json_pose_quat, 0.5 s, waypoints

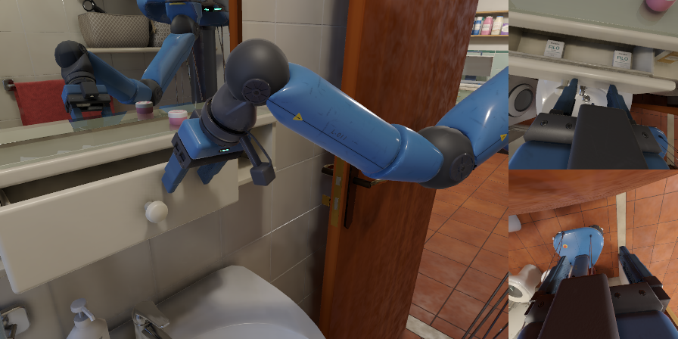R 345 -216 1011, 0 0 -100, 0 -100 0, 94. L 494 752 1244, 64 7 -76, 1 -100 -9, 56. Camera 69 1012 1450, 67 -65 -37, -69 -72 0
{"right": {"position": [0.345, -0.216, 1.011], "rotation": [0.000, 1.000, 0.000, 0.002], "gripper": 0.094}, "left": {"position": [0.494, 0.752, 1.244], "rotation": [0.042, -0.939, 0.012, -0.341], "gripper": 0.056}}

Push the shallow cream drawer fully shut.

{"right": {"position": [0.346, -0.216, 1.011]}, "left": {"position": [0.530, 0.751, 1.244], "rotation": [0.043, -0.939, 0.011, -0.342]}}
